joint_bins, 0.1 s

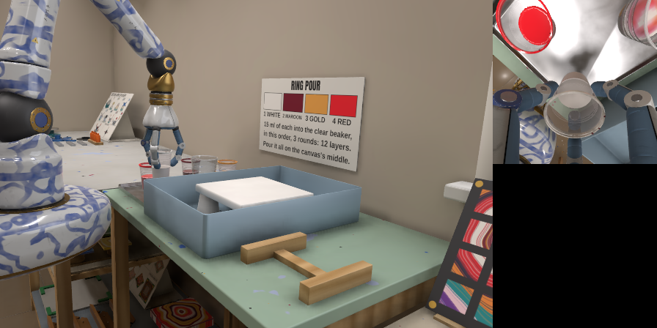R joints -36 7 -23 128 5 46 77, 378 82 104, -1 1 -100, 38 -92 -1, 45, tips 0 -31 146, 26 16 146, -26 14 146. Torso joints 467. Base. Camera 5 -863 290, 56 81 -18, 83 -56 4

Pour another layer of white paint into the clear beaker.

130 134 129 130 132 120 124 55 128 128 128 128 128 128 128 128 128 128 128 128 128
